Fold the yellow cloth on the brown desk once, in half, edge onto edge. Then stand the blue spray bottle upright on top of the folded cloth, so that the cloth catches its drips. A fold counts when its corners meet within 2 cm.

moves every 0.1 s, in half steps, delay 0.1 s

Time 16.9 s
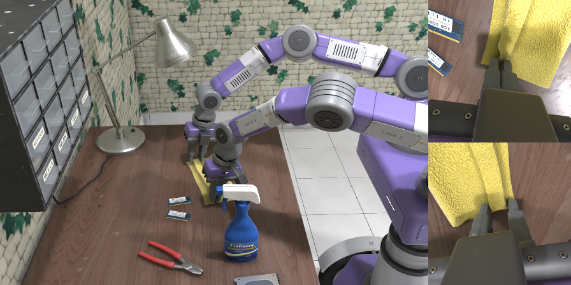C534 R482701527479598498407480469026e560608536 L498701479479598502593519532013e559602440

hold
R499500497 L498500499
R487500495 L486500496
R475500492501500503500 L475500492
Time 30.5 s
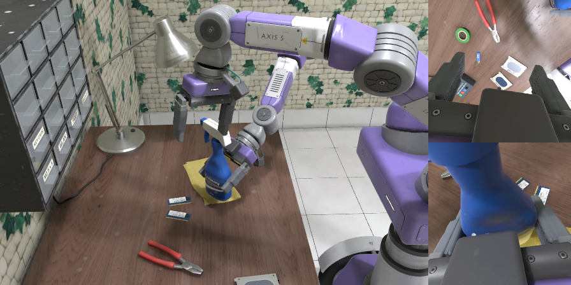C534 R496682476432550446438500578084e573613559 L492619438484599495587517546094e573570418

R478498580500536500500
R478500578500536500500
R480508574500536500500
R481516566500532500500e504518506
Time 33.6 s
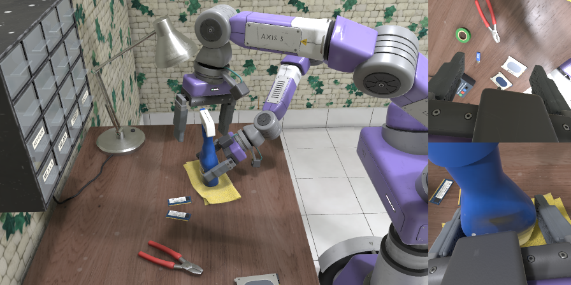C534 R489691503416550480477500597094e577621565 L492619438484598495587517546094e573571418

R549484512
R558478516
R564470518500502494500e533456525
R568458518503500488500e535426519
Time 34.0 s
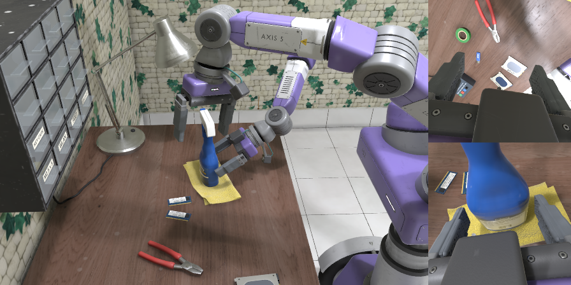C534 R499688505416550480477500597094e582617569 L492619438484599495587517546094e573571418

R569448516506500481500e533394503
R567446515506500474500e534376486
R554454512505500478500
R537466509504500486500
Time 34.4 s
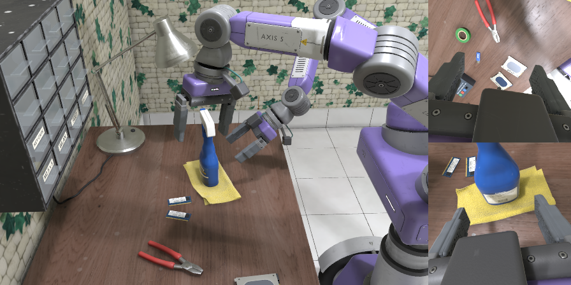C534 R515676509424563482477500597094e591591569 L492619438484599495587517546094e573571418

R519484506501500492500
hold
R500500500
hold
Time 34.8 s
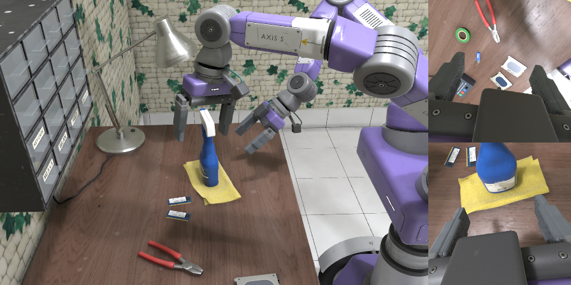C534 R519673510428567483477501597094e593586568 L492619438484598495587517546094e573571418

hold
hold
hold
hold
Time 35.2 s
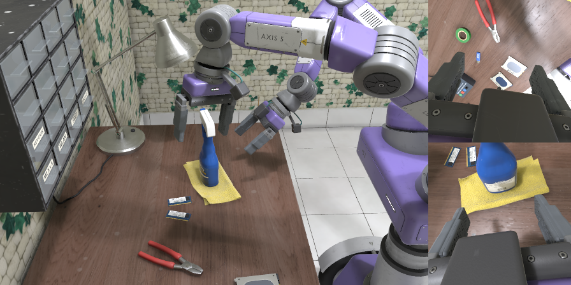C534 R519673510428567483477501597094e593585568 L492619438484598495587517546094e573571418

hold
hold
hold
hold
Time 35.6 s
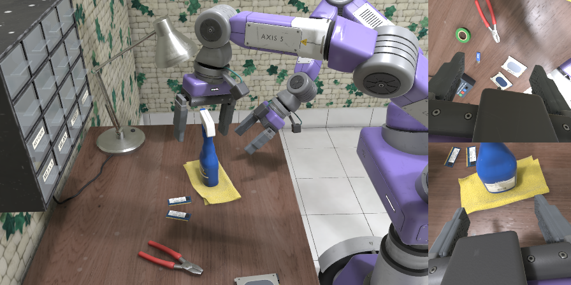C534 R519673510428567483477501597094e593585568 L492619438484598495587517546094e573571418

done
